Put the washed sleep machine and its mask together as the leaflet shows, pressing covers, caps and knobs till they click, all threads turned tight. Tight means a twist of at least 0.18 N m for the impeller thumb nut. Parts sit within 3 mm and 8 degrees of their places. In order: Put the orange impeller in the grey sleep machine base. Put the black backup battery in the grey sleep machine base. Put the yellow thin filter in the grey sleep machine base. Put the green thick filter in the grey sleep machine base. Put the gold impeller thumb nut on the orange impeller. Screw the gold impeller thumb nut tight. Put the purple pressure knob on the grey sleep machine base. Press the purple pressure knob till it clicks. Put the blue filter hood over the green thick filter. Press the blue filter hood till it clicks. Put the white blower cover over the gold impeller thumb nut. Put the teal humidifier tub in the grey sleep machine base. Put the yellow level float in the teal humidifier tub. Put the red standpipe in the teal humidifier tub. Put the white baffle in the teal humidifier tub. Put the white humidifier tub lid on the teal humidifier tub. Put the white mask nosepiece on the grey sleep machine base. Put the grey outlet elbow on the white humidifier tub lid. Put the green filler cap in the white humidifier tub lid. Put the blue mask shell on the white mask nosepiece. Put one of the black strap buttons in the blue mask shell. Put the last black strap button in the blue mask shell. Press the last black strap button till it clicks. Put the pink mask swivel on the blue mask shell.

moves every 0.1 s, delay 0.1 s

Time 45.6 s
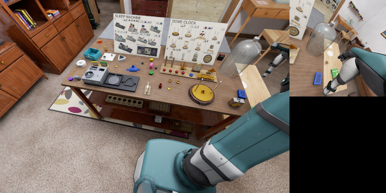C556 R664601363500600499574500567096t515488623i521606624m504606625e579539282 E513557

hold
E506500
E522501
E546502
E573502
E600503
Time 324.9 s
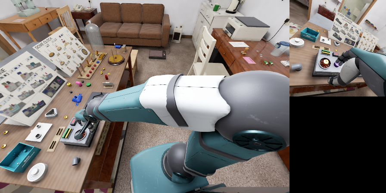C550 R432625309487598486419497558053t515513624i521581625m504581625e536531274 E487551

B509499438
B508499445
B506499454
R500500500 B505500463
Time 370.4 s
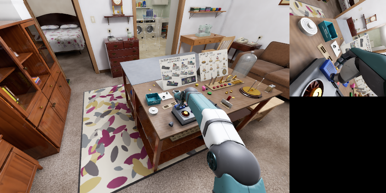C540 R566639400536592516462499592024t515526624i521565626m504565625e554573279 E563540

Rt500501499i500497499
Rt501510497i500491497m500495498
Rt500503499i500497499m500498499
Rt501514496i500492497m500495498
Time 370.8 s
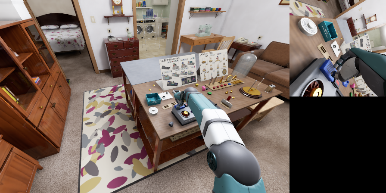C540 R566639400536592516462499592009t515534623i521557624m504559625e554573279 E563540

Rt502521492i499488495m500494498
Rt499496502i500505502m500502501
Rt500494503i500504502m500503502
Rt500492503i500505502m500505502
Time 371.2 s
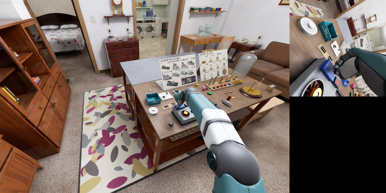C540 R566639400536592516462499592000t515544621i521553624m504554623e554573279 E563540

R500500500500502502500m500502501
R501500500499506505500
R502499499499511510500
R503498499499518515500
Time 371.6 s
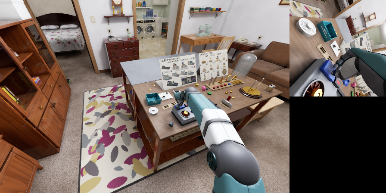C540 R566639400534593514465498594007t515536624i521558626m504558625e554574280 E563540

R503497500500522519500
R503497501499524520500
R503498501499521517500
R503502501500515512500
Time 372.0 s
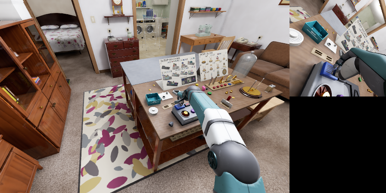C540 R567639399512599506496495600007t515536624i521558626m504559625e556575280 E563540

R502506501500509507500
R501508500
R501508500
R501507499
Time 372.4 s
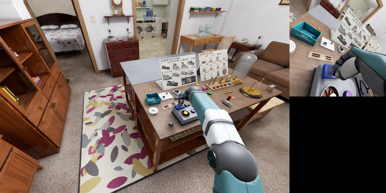C540 R567641400500600504512496599007t515536624i521558626m504559625e556577281 E563540

R500509500
R500511500t500499501
R500514501t500498501
R501516501
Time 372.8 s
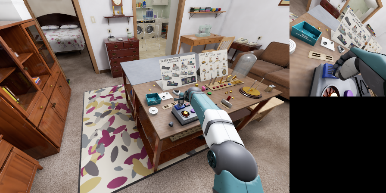C539 R567641400500600505512495599007t515537624i521558626m504559625e556577282 E563540

R501518501t500497501
R501519501
Rt500496501
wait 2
R501518501t501495502
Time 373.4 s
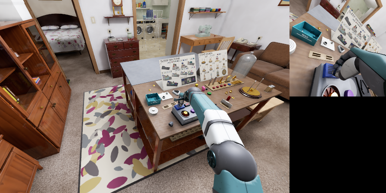C539 R567642400500600505512495599006t515537623i521558626m504559625e557577283 E563540

R501516501
R501512501t501494502
R501508500
R501503499t501493502
R501496499
R500490499t501492502
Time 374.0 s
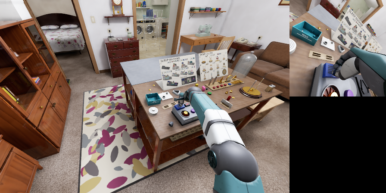C540 R567641399500600504512496599006t515537624i521558626m504559625e556577281 E563540

R500486499t500498501
R500489499t499503499
R500492500t499504499
hold
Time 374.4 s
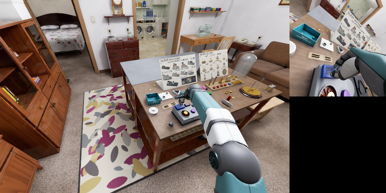C540 R567637399500600504512496599012t516531626i521558626m504559625e556575280 E563540

Rt500502499
hold
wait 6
R500500500500499499500t500489500i500511500m500511500
R500500500500497497500t500478500i500522500m500518500
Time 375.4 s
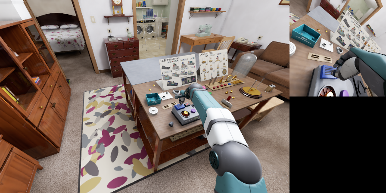C540 R567636399500600504512496599008t515536624i521558626m504559625e556575280 E563540

R499502499500494495500
R499503499500492494500m500512500
R499502500501491493500
R498502500501490492500
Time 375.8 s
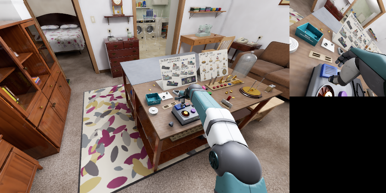C540 R567637399506600505504495600048t515515624i521579626m504577625e556575280 E563540

R498503500500489491500
R498503500500489491500
R499503500501489491500
R499502500501489491500
